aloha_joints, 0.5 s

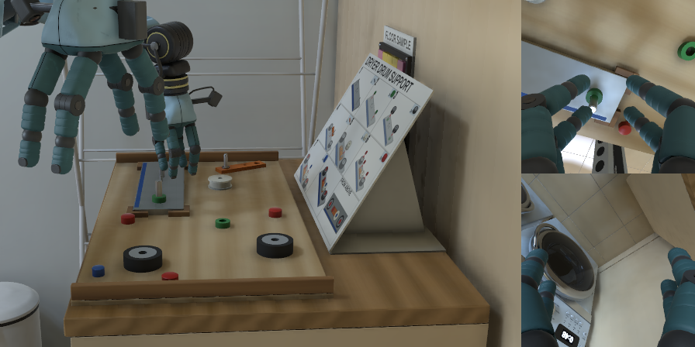R joints 119 -8 -120 31 -47 99 125, 568 -20 305, 0 0 -100, 0 100 0, 112, tips 19 -66 131, 19 66 131, -19 66 131, -19 -66 131. L joints 75 125 -88 120 -90 75 -40, 241 545 91, 4 5 -100, 82 -57 0, 34, tips 19 25 131, 19 -25 131, -19 -25 131, -19 25 131. Torso joints 736. Base. Camera 1022 -523 473, -47 83 -29, 87 50 1
[1.313, 2.186, -1.539, 2.089, -1.574, 1.302, -0.698, 0.30, 0.019, 0.025, 0.131, 0.019, -0.025, 0.131, -0.019, -0.025, 0.131, -0.019, 0.025, 0.131, 2.075, -0.138, -2.097, 0.547, -0.821, 1.722, 2.178, 1.00, 0.019, -0.066, 0.131, 0.019, 0.066, 0.131, -0.019, 0.066, 0.131, -0.019, -0.066, 0.131, 0.736, 0.000, 0.000, 0.000]

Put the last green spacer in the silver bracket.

[1.266, 1.776, -1.425, 1.837, -1.601, 1.373, -0.536, 0.30, 0.019, 0.025, 0.131, 0.019, -0.025, 0.131, -0.019, -0.025, 0.131, -0.019, 0.025, 0.130, 2.078, -0.134, -2.096, 0.556, -0.821, 1.719, 2.181, 1.00, 0.019, -0.066, 0.131, 0.019, 0.066, 0.131, -0.019, 0.066, 0.131, -0.019, -0.066, 0.131, 0.736, 0.000, 0.000, 0.000]
